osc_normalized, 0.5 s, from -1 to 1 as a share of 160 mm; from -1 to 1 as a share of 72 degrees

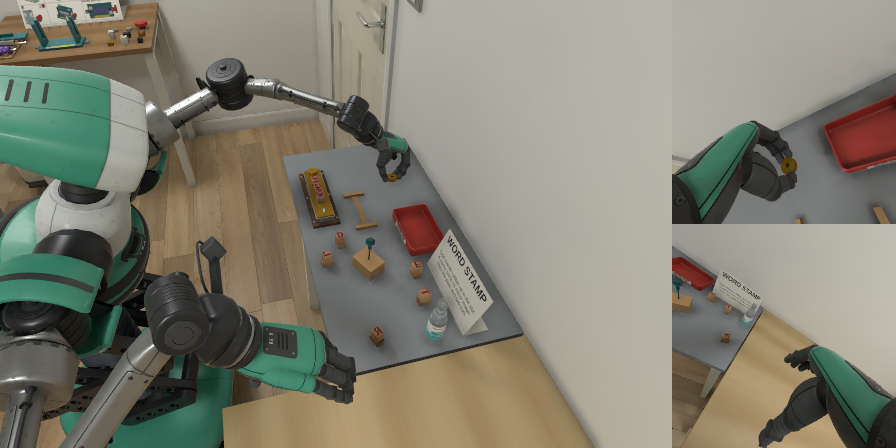R 491 -359 226, 0 0 -100, 100 0 0, 96, tips 15 -12 123, 21 106 124, 4 106 125, -13 107 122, -28 104 102. L 736 209 80, 1 -1 -100, -94 -35 -1, 19, tips 16 -29 124, 23 -64 125, 6 -62 126, -10 -41 59, -22 -41 53. Camera 520 -605 765, 6 69 -72, 99 -10 -1

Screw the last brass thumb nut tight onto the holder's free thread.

[0.000, 0.000, 0.000, 0.000, 0.000, 0.000, -1.00, 0.000, 0.000, 0.000, 0.000, 0.000, 0.000, 0.000, 0.000, 0.000, 0.000, 0.000, 0.000, 0.000, 0.000, 0.000, -0.723, -0.175, 0.007, 0.001, 0.002, 0.237, 0.92, 0.000, -0.016, -0.006, 0.000, 0.000, 0.000, -0.001, 0.006, -0.004, 0.001, -0.007, -0.014, -0.003, -0.008, -0.014]
